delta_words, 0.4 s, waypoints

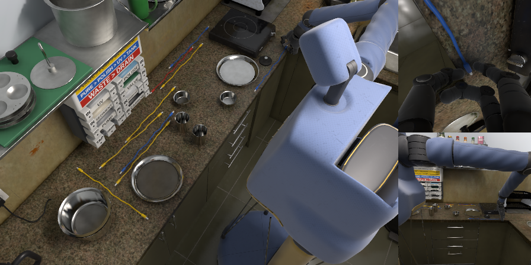R 564 1487 1633, -2 89 45, -49 -41 77, 0, tips 0 -12 166, 15 27 178, -15 -26 119. Base. Camera 1502, 0 83 55, 100 0 0

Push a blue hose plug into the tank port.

R left 1 down 3 away 1 tipaway 0t500502502i500499500m500500500 B500500500
